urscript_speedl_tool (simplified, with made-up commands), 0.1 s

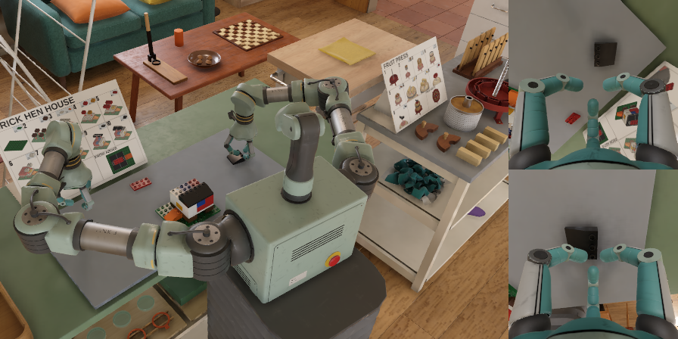R 19 1087 1341, 0 100 0, 100 0 2, 22, tips 0 -18 133, 17 10 132, -17 10 133. L -443 1015 1002, 1 100 0, -96 1 -28, 33, tips 0 24 133, 21 -13 133, -21 -13 133. Base. Camera 1965, 4 65 76, 100 -6 0

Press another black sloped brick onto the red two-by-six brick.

right: speedl(in_tool([0.000, -0.006, 0.015, 0.00, 0.00, 0.00]), a=5)
right: rq_move(225)
right: set_thumb([0.000, 0.041, -0.009])
right: set_index([-0.048, -0.036, -0.020])
right: set_middle([0.049, -0.026, -0.020])
left: speedl(in_tool([0.000, 0.000, 0.000, 0.00, 0.00, 0.00]), a=5)
left: rq_move(196)
left: set_thumb([0.000, 0.000, 0.000])
left: set_index([0.000, 0.000, 0.000])
left: set_middle([0.000, 0.000, 0.000])
set_base([0.000, 0.000, 0.00])
